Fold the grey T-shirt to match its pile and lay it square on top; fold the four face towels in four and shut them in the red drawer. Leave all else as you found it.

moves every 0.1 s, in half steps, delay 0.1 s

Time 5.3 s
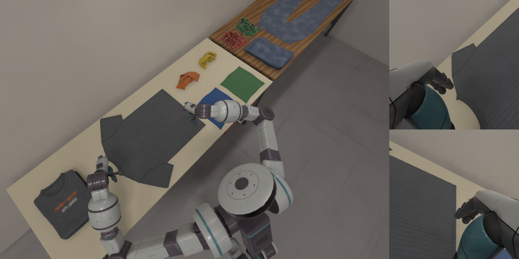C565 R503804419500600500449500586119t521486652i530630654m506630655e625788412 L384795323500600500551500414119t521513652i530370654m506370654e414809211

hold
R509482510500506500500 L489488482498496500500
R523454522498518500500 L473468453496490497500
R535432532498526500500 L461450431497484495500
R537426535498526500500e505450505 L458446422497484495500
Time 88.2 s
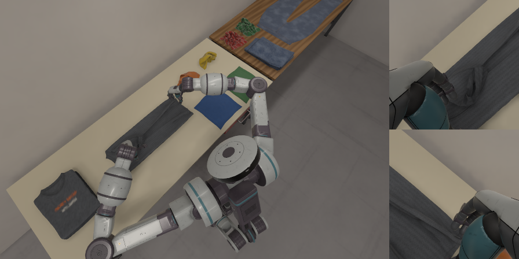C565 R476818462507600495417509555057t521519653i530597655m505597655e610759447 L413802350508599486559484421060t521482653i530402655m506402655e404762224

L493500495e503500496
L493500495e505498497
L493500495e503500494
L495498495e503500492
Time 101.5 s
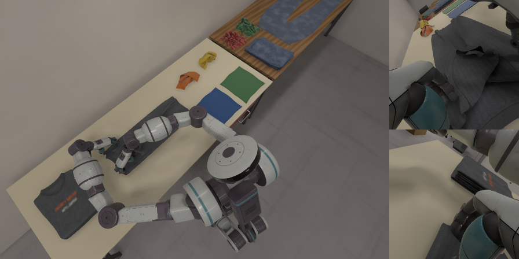C565 R397836338498600497431496427056t521520653i529597655m505596655e516784408 L362836371503600503432504427057t521481653i530404655m506403655e398798261

R500518500e500502500 L500518500
R500516502 L500514500
hold
Rt500499500 L500512500m500501499
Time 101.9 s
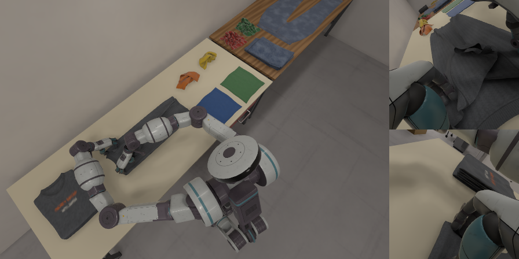C565 R397839338498600497431497427056t521520653i529597655m505596655e516785408 L362838370502600503432504427057t521481653i530404655m506403655e398799261

R498508500
R498508500 Lt501499500
L498510500
Rm500499500
R500508502t500500501i500499500 L500510502m500499500
R501506504t501505500i500496500m500498500 L502508502t501495500i500503500m500501500
Rt501510499i500493499m500496499 L501506504t501490499i500506499m500503500
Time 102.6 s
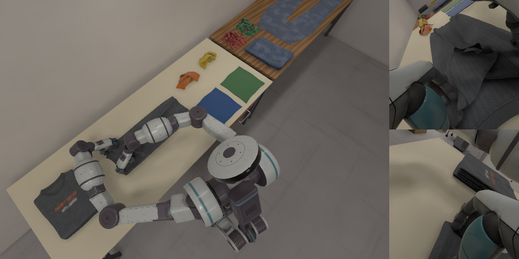C565 R397839338498600498431497427055t521520653i529597655m505596655e516785408 L362838370502600503432504427057t521481653i530404654m506404654e398799261

R501506504t501512499i500492499m500495499 L503506505t501488499i500508499m500504500
R501506504t501511499i500493499m500495499 L503506505t501489499i500507499m500504500
R503506505t500509499i500495500m500496500 L504506503t500492499i500506500m500504500
R504506503t500507499i500495500m500496500 L502506502t500494499i500506500m500504500
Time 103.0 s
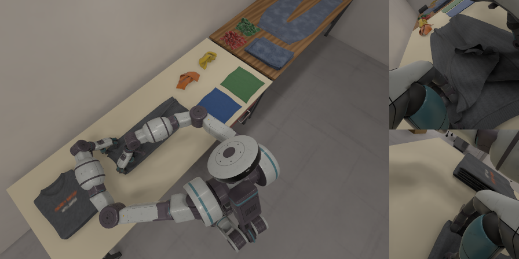C565 R398839339498600498431497427039t522530652i529588654m505591654e516785408 L363838371502600503432504427040t522470652i530411654m506408654e398799261

R502506502t500506499i500496500m500496500 L501506504t500495499i500505500m500504500
R502504502t501506499i500496499m500496499 L501506504t500495500i500505500m500504500
R502504502t501506499i500496499m500496499 L501506504t500496500i500505499m500504500
R502504502i500496500m500496500 L502506502t500496500i500505499m500504500
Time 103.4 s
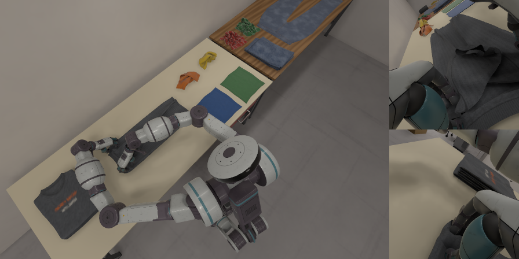C565 R398839339498600497431497427027t522536651i529583654m506586654e517785409 L363838372503600503432504427028t522463651i530416654m506413653e398800261

R502504502t500504500i500497500 L504506503t500496499i500505499m500504500
R502504502t500504500i500497500m500497500 L504506503t500496499
R504502503t500504500i500497500m500497500 L501506504t500496499i500504500m500503500
R504502503t500504500i500497500m500497500 L501506504
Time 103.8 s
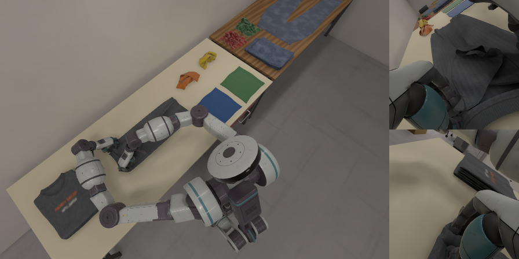C565 R399839340498600497431497427019t522541651i529579653m506581653e518785410 L364838373503600503432504427020t523459651i530421653m506417653e398800261

R501504504t500504500i500497500m500497500 L501506504t500497500i500503500m500502500
R501504504t500504499i500496499m500497499 L504506503t500496500i500503500m500502500
R503504505t500504499m500497500 L503506505m500502500
R505502505t500504499i500497499m500497500 L503506505t500496499i500503499m500502500
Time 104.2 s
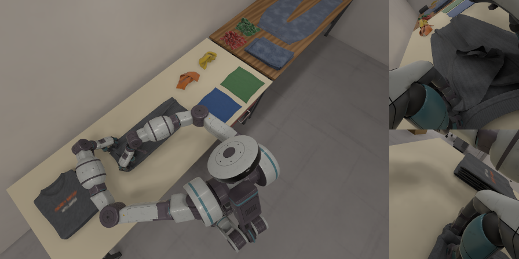C565 R400839341498600497431496427011t522545651i529575653m506578653e519786411 L364838373503600503432504427015t523458651i530424653m506420653e398800262

R507502507 L505506507t499495499i500503499m500503500
R507502509i500498500m500498500
R505502509t501502500i500497500 L503506505i500502500
R503502505m500498500 Lt500496499i500502500m500501500
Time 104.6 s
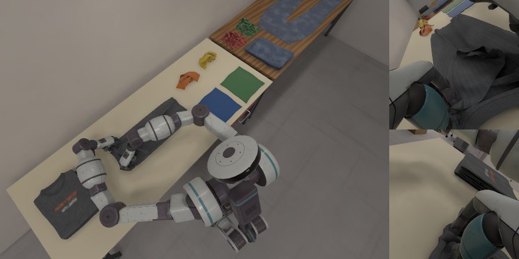C565 R401839342498600497431496427005t522548650i529573653m506575653e520786412 L365838374503600503432504427010t522455651i530427652m506423653e398800262

R502502502t501502500 L502506502i500502500m500501500
Rm500498500 Lt500496499i500502500m500502500
Rt500502500i500497500
Rt500503499i500496499 Lt500495499i500502500
Rm500498499 Li500502500
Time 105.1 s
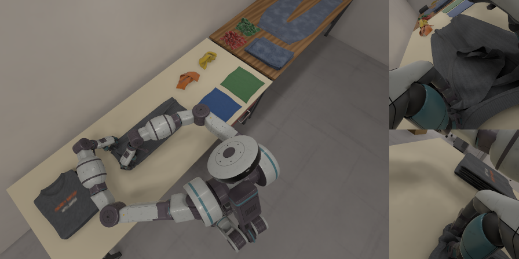C565 R402839343498600497431496427003t522549651i529572654m506573653e521786413 L365838375503600503432504427008t522454651i530428653m506425653e398800262

Rt501504499i500496498 Li500503499m500502500
Ri500496499 Lt500495499
hold
Lm500502500
Li500503500
R500498500 L502502502t501495499
R503482505 L503484505t501494498
R507462507m500498500e508474512 L507466507i500504499m500502500
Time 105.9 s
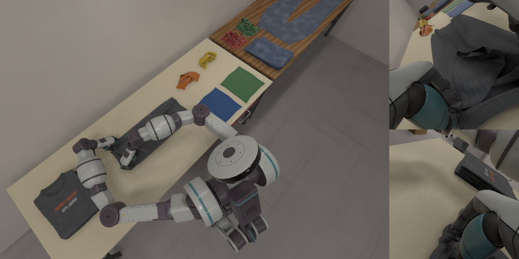C565 R402839342498600497431496427002t522549651i529571653m506572653e521786413 L366838375503600503432504427005t522453652i530429653m506426653e398800263

R509450510 L510452512m500502500
R511448510i500496499 L512450512t500496499
R512452512 L512452512e494482511
R512452514t501505499 L512452514i500504499m500501499
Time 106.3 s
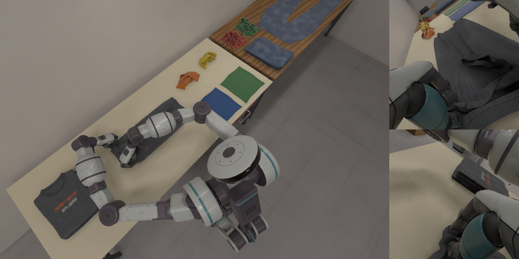C565 R403831344498600497431496427001t522549651i529571653m505571653e522781415 L367830377503600503432504427001t522451651i530430653m506428653e397799264

R514452514i500496499e514466514 L512452514t500496499
R516452515i500495499e512448514 L515452517m500501500
R515452517m501498500e519440517 L515452517
R517454517t501506498e518454515 L517454517t500495499m500501500
